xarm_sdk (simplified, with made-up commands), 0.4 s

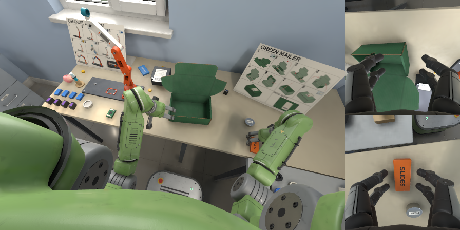R 414 -368 30, 0 1 -100, 9 100 1, 62, tips 18 -39 147, 18 39 147, -18 39 146, -18 -40 146. L 420 140 141, 40 -21 -89, 9 98 -19, 83, tips 18 49 147, 18 -49 147, -18 -49 147, -18 49 147. Base. Camera 96 15 726, 48 12 -87, 24 -97 0
right.set_servo_cartesian([414.4, -368.0, 30.4, 179.6, -0.1, 174.7])
right.set_gripper_position(420)
right.move_thumb(18.1, -39.2, 146.8)
right.move_index(18.4, 39.1, 146.6)
right.move_middle(-18.4, 38.9, 146.5)
right.move_ring(-18.4, -39.7, 146.4)
left.set_servo_cartesian([420.3, 140.4, 140.6, -168.0, 24.0, 179.8])
left.set_gripper_position(559)
left.move_thumb(18.4, 49.5, 146.7)
left.move_index(18.4, -49.5, 146.6)
left.move_middle(-18.4, -49.1, 146.9)
left.move_ring(-18.4, 49.0, 146.8)
base.move(0.0, 0.0, 0.0)

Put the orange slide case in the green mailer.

right.set_servo_cartesian([414.1, -368.4, 14.6, 179.7, 0.0, 174.7])
right.set_gripper_position(329)
right.move_thumb(18.1, -31.6, 146.8)
right.move_index(18.4, 31.8, 146.6)
right.move_middle(-18.4, 31.6, 146.5)
right.move_ring(-18.4, -32.3, 146.4)
left.set_servo_cartesian([420.4, 140.3, 140.5, -168.0, 24.0, 179.8])
left.set_gripper_position(563)
left.move_thumb(18.2, 49.3, 146.5)
left.move_index(18.4, -49.8, 146.5)
left.move_middle(-18.4, -49.5, 146.9)
left.move_ring(-18.4, 49.3, 146.8)
base.move(-0.1, 0.1, 0.0)
